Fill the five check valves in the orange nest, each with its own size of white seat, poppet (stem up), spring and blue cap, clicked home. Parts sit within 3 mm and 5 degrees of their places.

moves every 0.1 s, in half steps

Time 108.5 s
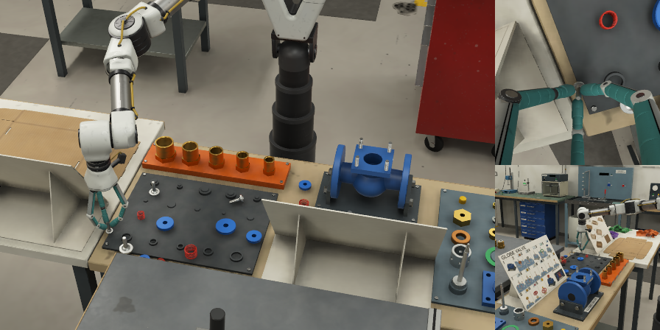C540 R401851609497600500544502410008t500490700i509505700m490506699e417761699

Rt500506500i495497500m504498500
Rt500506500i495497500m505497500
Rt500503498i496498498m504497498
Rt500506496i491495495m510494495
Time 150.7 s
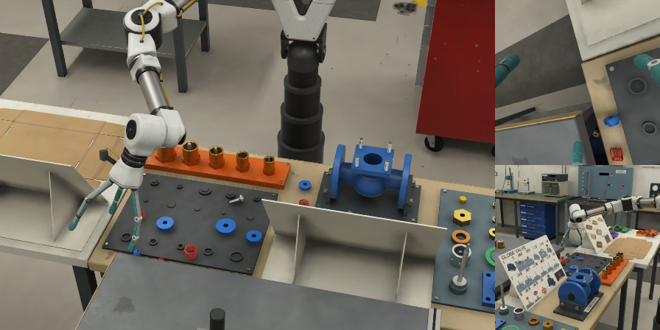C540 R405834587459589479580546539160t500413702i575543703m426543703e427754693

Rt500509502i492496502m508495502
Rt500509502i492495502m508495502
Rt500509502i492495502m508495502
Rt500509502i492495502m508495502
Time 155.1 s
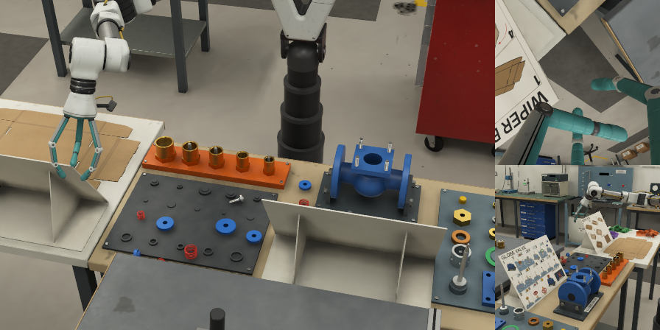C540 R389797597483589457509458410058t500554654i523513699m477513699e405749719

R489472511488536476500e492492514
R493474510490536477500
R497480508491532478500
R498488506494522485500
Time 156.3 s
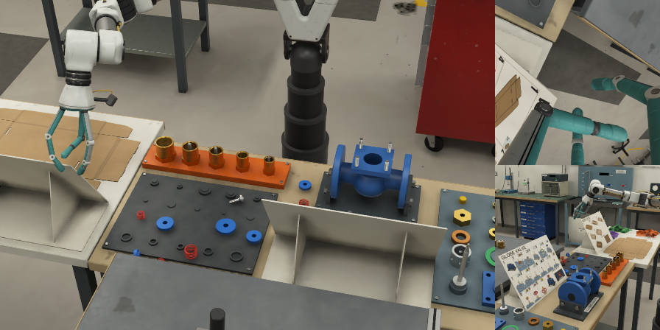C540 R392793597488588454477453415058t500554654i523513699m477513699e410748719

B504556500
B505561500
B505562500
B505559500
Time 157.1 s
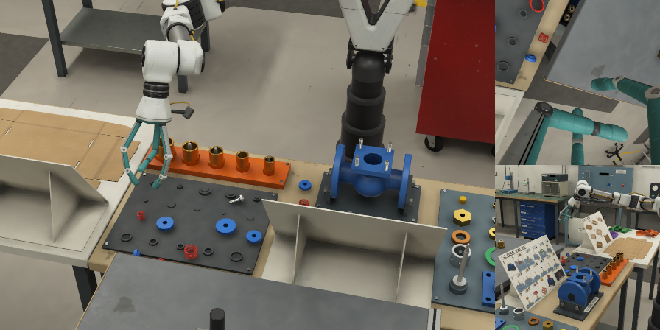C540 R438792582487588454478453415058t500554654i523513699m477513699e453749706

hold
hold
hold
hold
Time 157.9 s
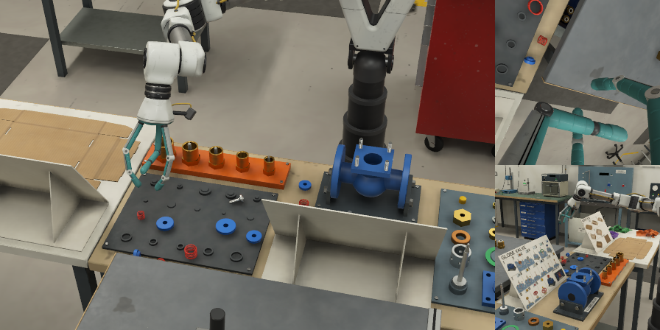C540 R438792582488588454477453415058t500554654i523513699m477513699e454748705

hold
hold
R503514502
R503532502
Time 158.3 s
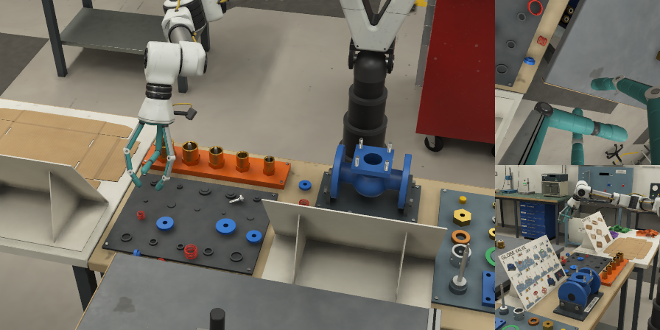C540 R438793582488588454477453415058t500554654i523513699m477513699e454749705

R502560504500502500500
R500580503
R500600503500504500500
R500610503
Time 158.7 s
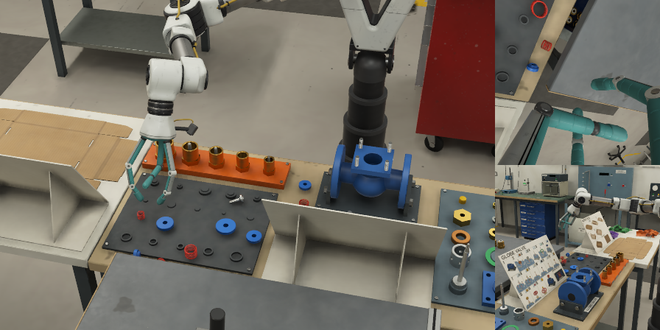C540 R438806582487588455476453415058t500554654i523513699m477513699e455754706

R500616503
R500616503499502502500e509542502
R500612503e512542501
R502608504499502502500e512540497
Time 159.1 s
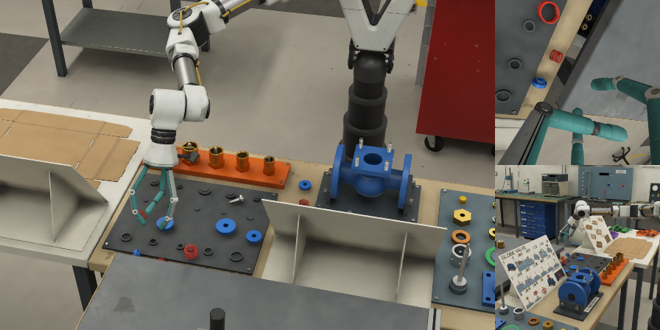C540 R437827582486588455475453415058t500554654i523513699m477513699e456762707

R502600504500502500500e516540495
R502592504500504500500e517538491
R500582503e519534489
R500574503
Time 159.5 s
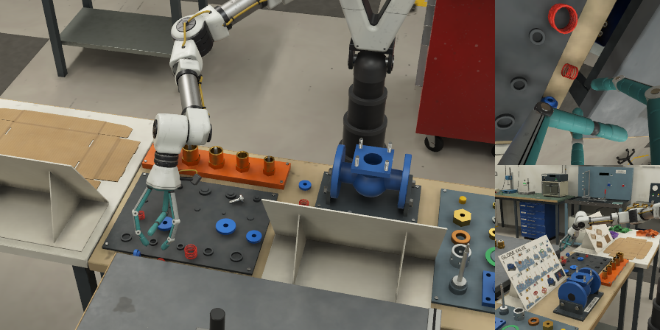C540 R437847582486588455473453416058t500554654i523513699m477513699e459770706

R500564503500502500500
R500554503
R503544502499502502500
R504534501499504502500
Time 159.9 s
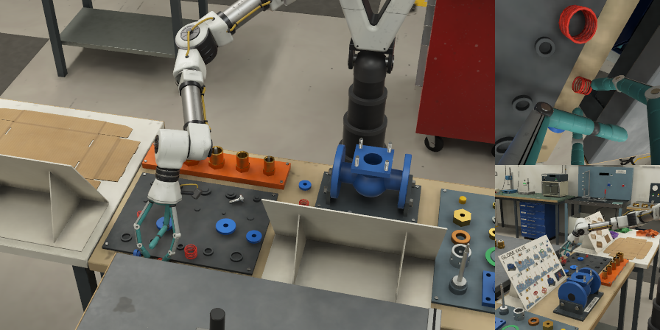C540 R437856582485588455473453416058t500554654i523513699m477513699e461773705

R503524502
R503516502
hold
hold
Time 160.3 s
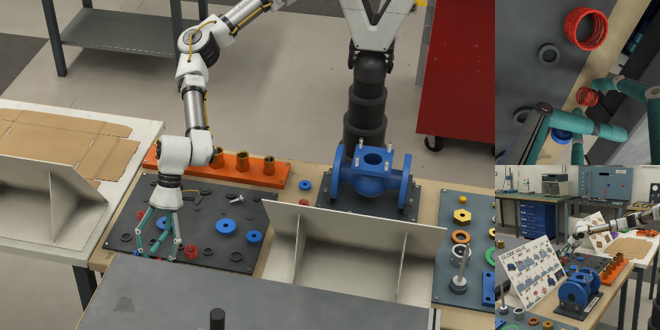C540 R437860583484588455472453417058t500554654i523513699m477513699e462775704

hold
hold
hold
hold
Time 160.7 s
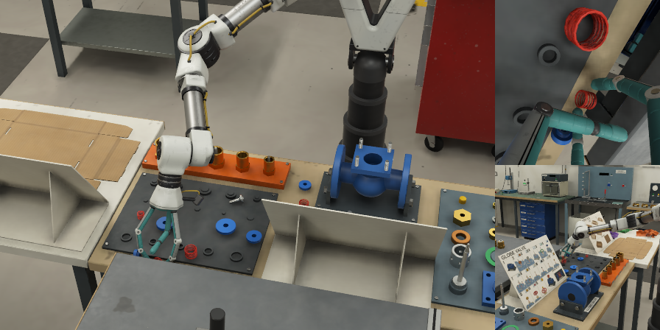C540 R437860583484588455472453417058t500554654i523513699m477513699e462775704

R503496500
hold
hold
hold
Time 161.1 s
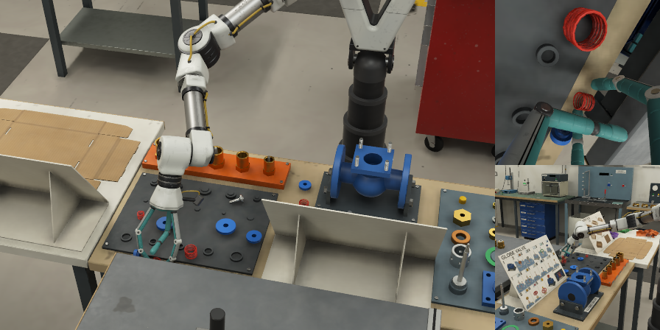C540 R437860582484588455472453417058t500554654i523513699m477513699e463775704

hold
hold
Ri492495500m508495500
hold
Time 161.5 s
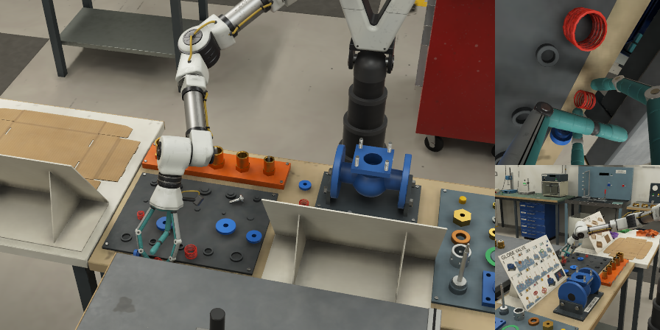C540 R437860582484588455472453417055t500554654i521512699m479512699e463775704

hold
hold
Ri496499500m504499500
Ri494498499m505499499
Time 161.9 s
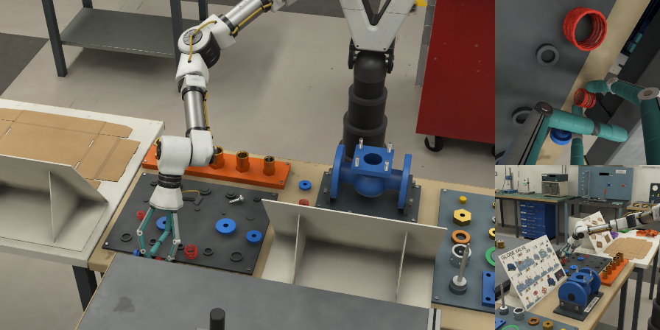C540 R437860582484588455472453417048t500554654i517509700m483509700e463775704

Ri493498499m507498499
Ri492498498m508498498
Ri492498497m509498497
Ri491498497
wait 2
R503490502
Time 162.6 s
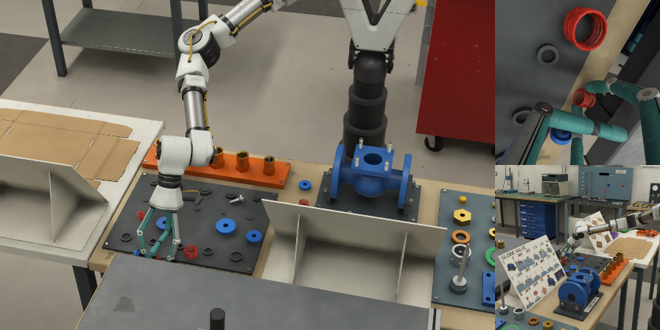C540 R437860582484588455472453417047t500554654i516509700m484508700e463775704

R503482502
R503480502
R503482502
R503484502
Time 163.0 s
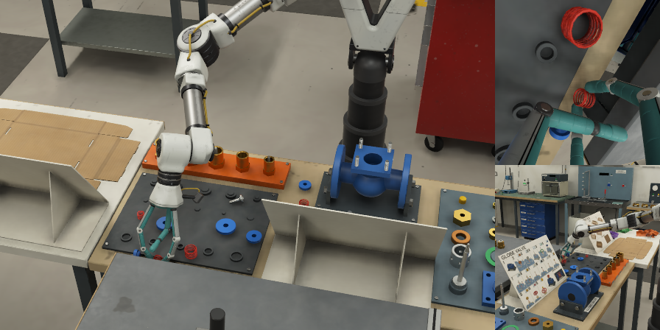C540 R437858582484588455472453417047t500554654i516508700m484508700e462774705

R503482502
R505480504
R505478506
R508478509
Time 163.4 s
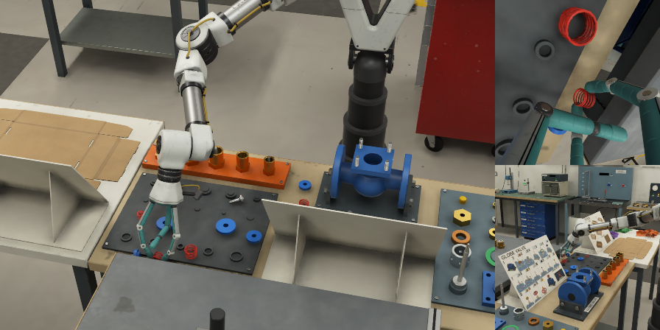C540 R437855583484588455472453417047t500554654i516508700m484508700e461773705

R509478512502498501500
R512482514507490508500
R513484515512482517500
R515486517517476521500
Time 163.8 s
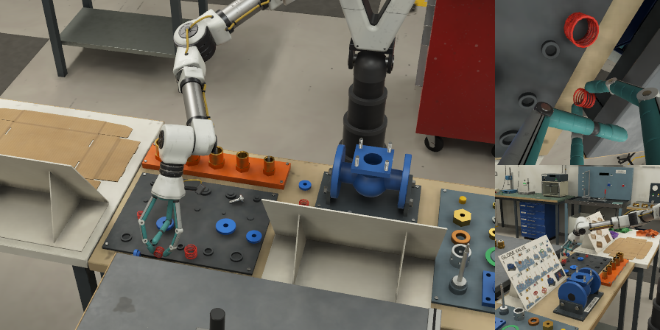C540 R438852585483589457478454414047t500554654i516508700m484508700e460772707

R517486518520474523500
R517488518520474523500
R518490516522474524500
R517492518523474523500e505486481
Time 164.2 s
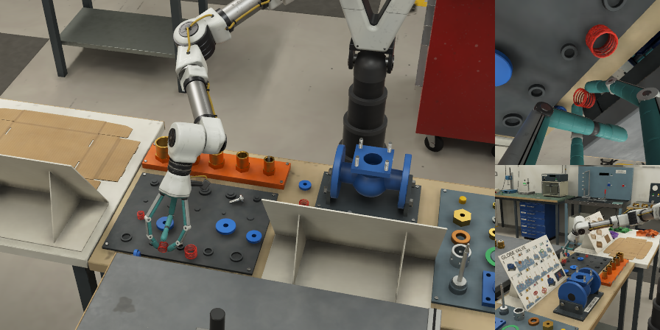C540 R440851588476590465498463407047t500554654i516508700m484508700e460770705

R518492516524472521500e506484479
R518494516524472521500
R518494516525472519500
R518496519525474519500
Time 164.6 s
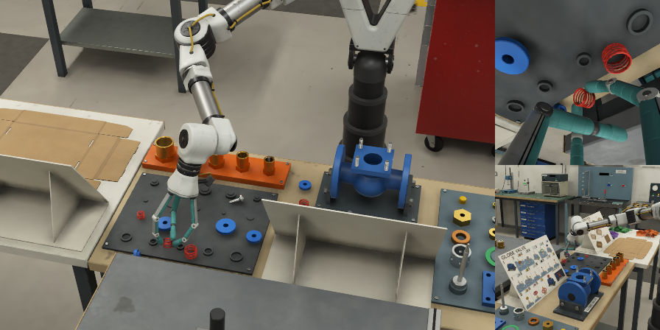C540 R443850592469591473518478404047t500554654i516508700m484508700e461767702

R517494518527474518500
R517496518527474518500
R518496516528472516500
R518496516528474516500
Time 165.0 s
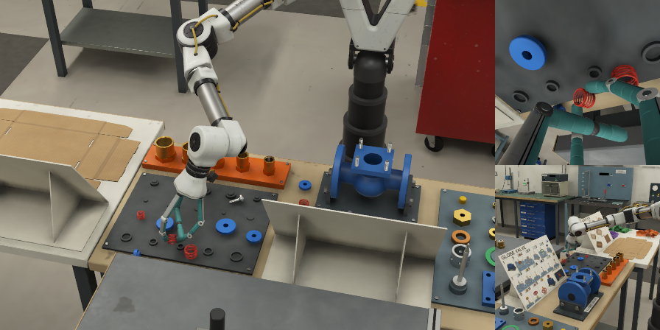C540 R445850595463591482536496407047t500554654i516508700m484508700e463766698

R517496518528474516500
R517498518529474515500
R517498518530474513500
R517498518530474513500
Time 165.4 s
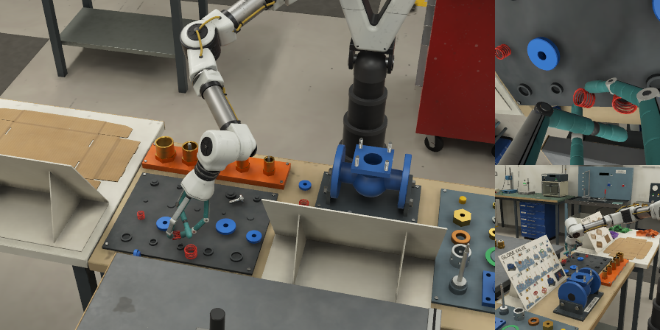C540 R447850599456590493551519416047t500554654i516508700m484508700e466765693

R517498518530474510500
R517498518530474510500
R517500518531474509500
R518502516533474510500
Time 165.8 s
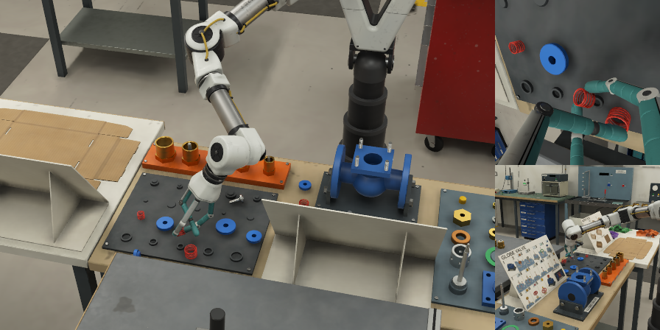C540 R449850602451587502562537431047t500554654i516508700m484508700e469765689

R515502517531476509500e523494470
R516502515532476507500
R513504515532476507500
R514506511534476506500
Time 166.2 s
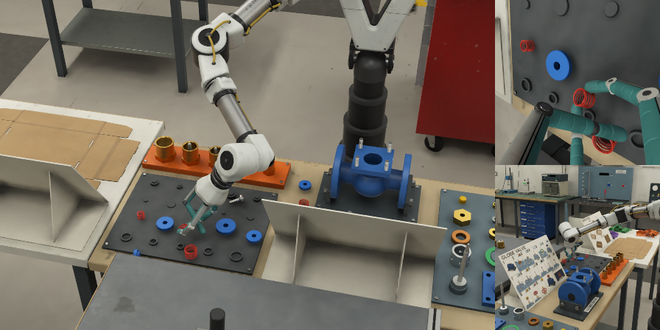C540 R451851605446584510569550447047t500554654i516508700m484508700e472764685

R508506509532476504500
R508506503533476503500
R505504504532478502500
R506502502522484501500
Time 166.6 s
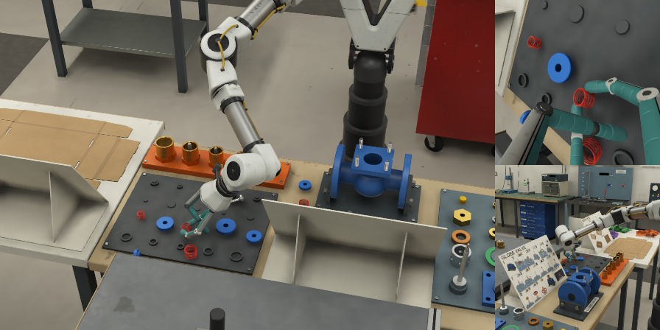C540 R452853607442580518574560469047t500554654i516508700m484508700e478765680

R504498501
hold
hold
hold
hold
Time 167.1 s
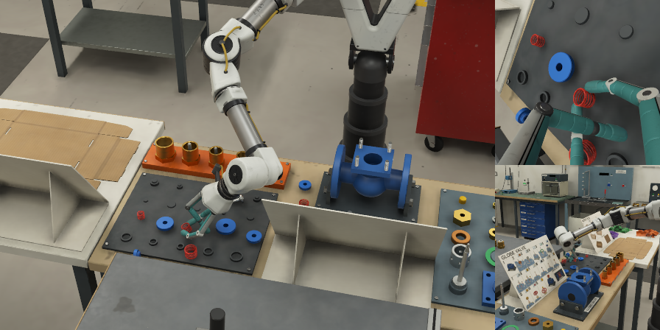C540 R452853607441579519574562474047t500554654i516508700m484508700e479765679

hold
R502502504
R502506504
R502510504
R503510502
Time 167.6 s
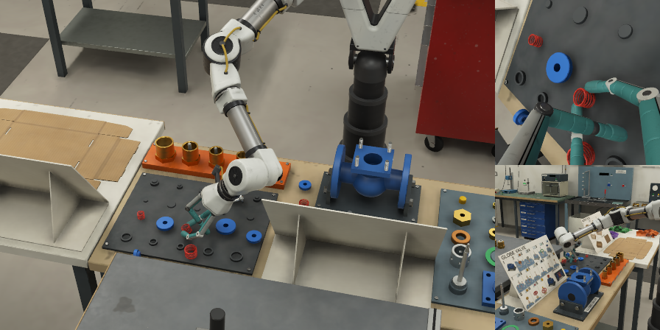C540 R452854607441579520574562474047t500554654i516508700m484508700e479766679

R504510501
R504506501
hold
R500500503
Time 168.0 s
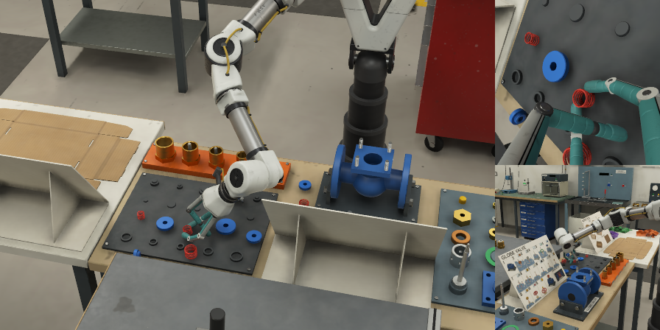C540 R452855607441579519574562474046t500554654i516508699m484507699e480766678

R502496501
hold
hold
hold
hold
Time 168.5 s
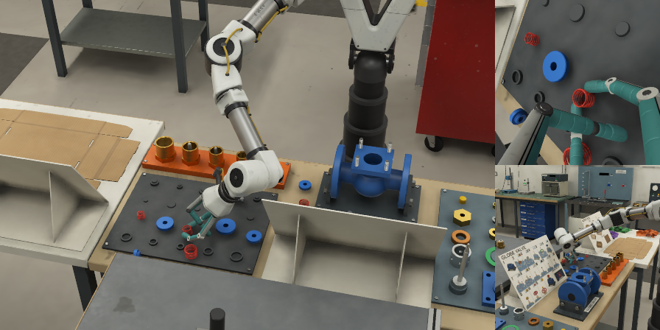C540 R452855607441579519574562474046t500554654i516508699m484508699e480766678

R500498503
Ri511506500m489506500
Ri510506499m490506499
Ri510505499m490505499
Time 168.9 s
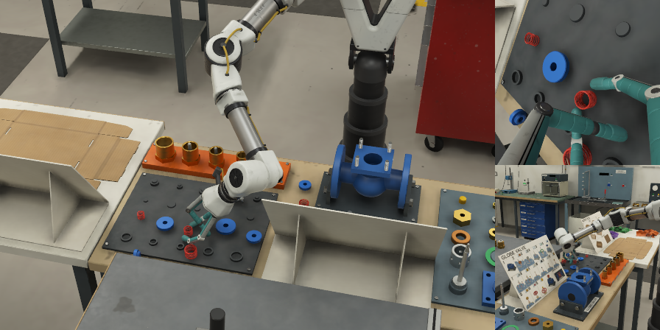C540 R452856607441579519574562474060t500554654i525513699m475513699e480766679

Ri505503500m495503500
Ri501501501m499501501
Ri499500501m501500501
Ri497500502m502500501
Ri496501502
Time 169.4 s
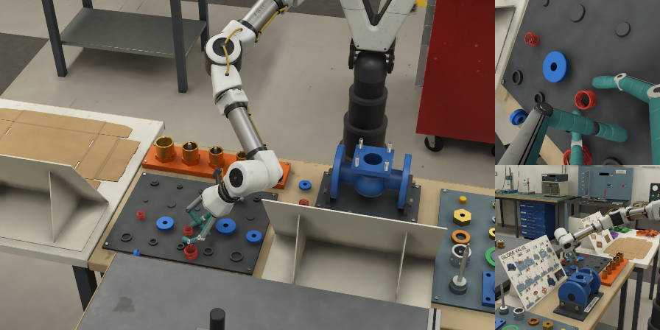C540 R452855607441579519574562474062t500554654i526513700m474514699e480766679

Ri496502501
Ri497503500
Ri500504499
Ri502505498
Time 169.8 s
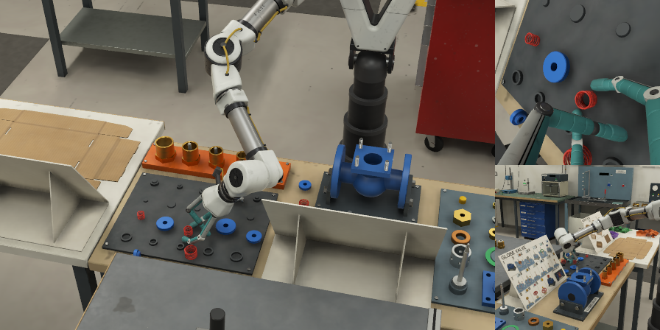C540 R452855607441579519574562474060t500554654i522514699m475514700e480766679

Ri505505498
Ri508504499m500500499
Ri509501501
R503494502i507499503
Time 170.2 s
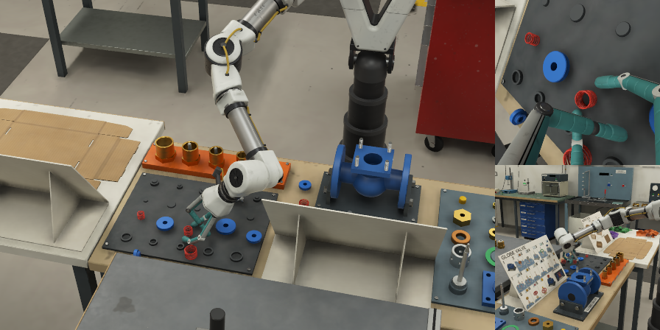C540 R452855607441579519574562474064t500554654i530515698m475514699e480766679

R503492502i501497503
R502488501i495496503m500500501
Ri492498501
R502492501i495501499
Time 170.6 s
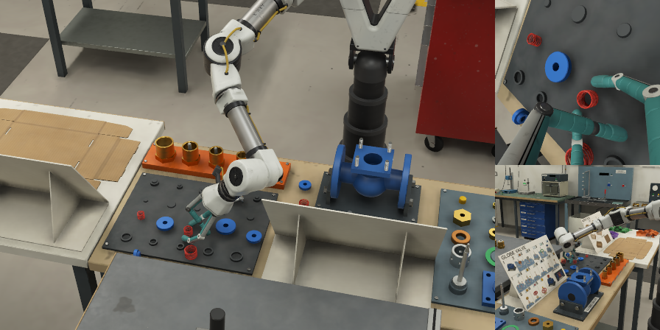C540 R452854607441579519574562474060t500554654i524513701m475514700e480766679

Ri499502498
hold
R502488501
R502476501
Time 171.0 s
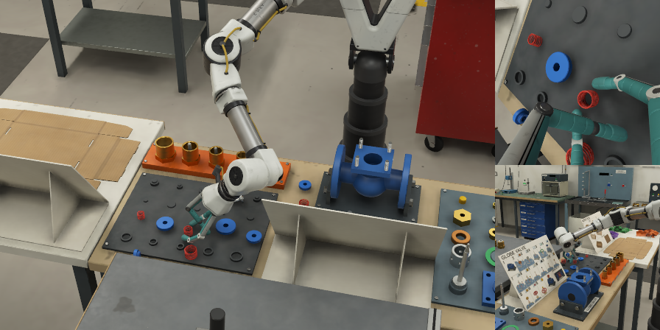C540 R452853607441579519574562474061t500554654i525514699m475514700e480766679

R503466502
R503462502
R502468501
R500474500497502500500
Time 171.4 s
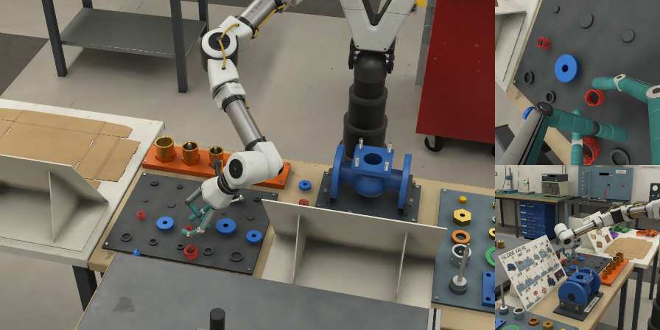C540 R452848607441579519574562474061t500554654i525514699m475514700e478763679

R496480499488508499500
R488482496480516497500
R482486494474520495500
R476490492470522492500
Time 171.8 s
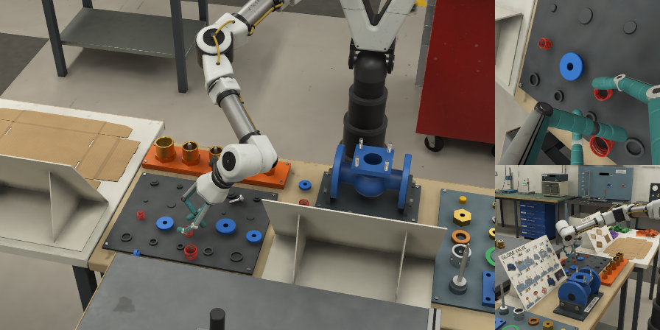C540 R450846605445582515573556460061t500554654i525514699m475514700e475762682

R476494489469524491500
R473496489469524491500
R474498488469524491500
R473498489470524490500
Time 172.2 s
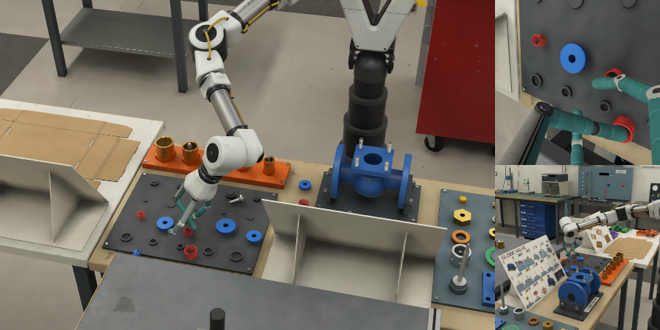C540 R445846602451587506568542440061t500554654i525514699m475514700e470762687

R476498489470524490500
R475498491471524488500
R476500489471526488500
R473500489473526486500
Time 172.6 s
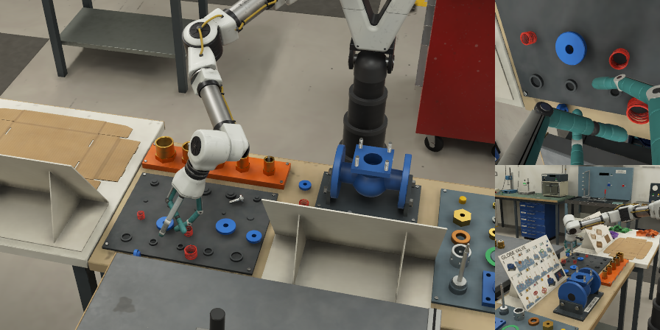C540 R440847599459591497559523422061t500554654i525514699m475514700e466763692

R474500488473526486500e485500519
R473500489474526485500
R473500489474526485500
R473500489473526482500
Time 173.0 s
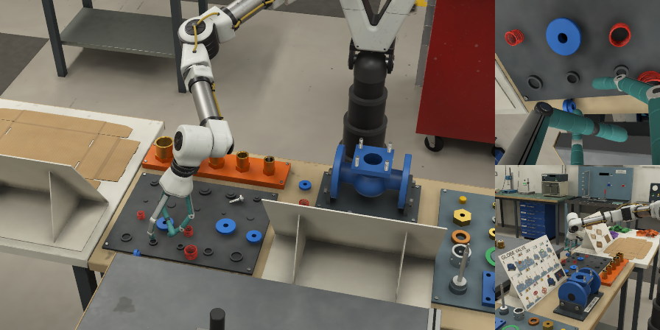C540 R436848596466594489548508413061t500554654i525514699m475514700e464763695

R475502491476526482500
R473500489476526482500
R476500489476526482500
R473502489477526480500
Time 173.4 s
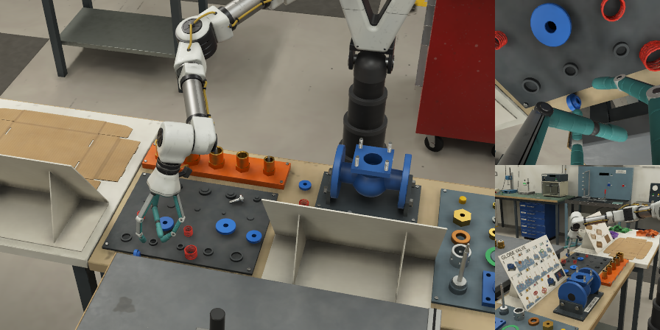C540 R432849594475595481533490406061t500554654i525514699m475514700e462764698

R473500489477526480500
R474500488479528479500
R476502489481528478500
R476502489481528478500
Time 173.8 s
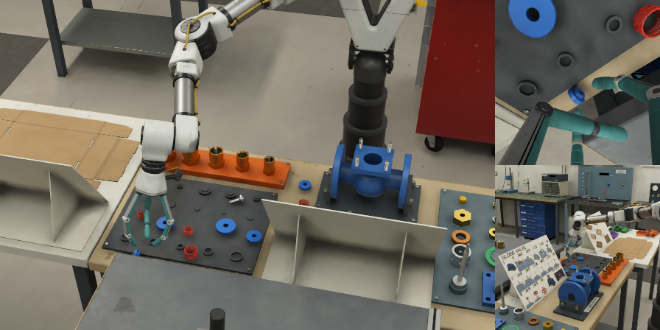C540 R427849591484595473514475404061t500554654i525514699m475514700e461765699

R477502490481526478500
R480500493484526478500
R484498495484526478500
R490498497486526479500
